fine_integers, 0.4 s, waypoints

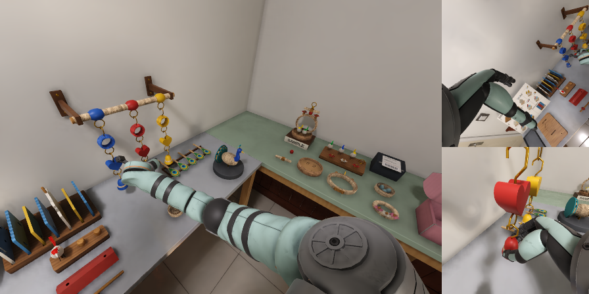R 705 -210 77, 64 13 -76, 22 -98 2, 24, tips 13 19 105, 17 54 105, 4 56 105. L 391 201 634, 0 0 -100, -100 0 0, 81, tips 13 10 103, 18 -89 104, 3 -89 105. Base. Head -41 31. Camera 119 -59 602, 58 -57 -58, -66 -75 7
70515,-20996,7744,-28759,-3235,-10621,2356,1292,1915,10451,1740,5417,10507,364,5646,10528,39133,20137,63449,22206,-22195,10,8060,1271,1029,10332,1783,-8900,10427,342,-8949,10526,0,0,0,-7211,5401

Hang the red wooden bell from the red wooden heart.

70468,-21051,7487,-28812,-3230,-10548,948,1192,1915,10451,1740,5317,10507,364,5546,10528,39128,20106,63453,22205,-22193,4,8060,1271,1029,10332,1783,-8900,10427,342,-8949,10526,3,17,-1,-7193,5402
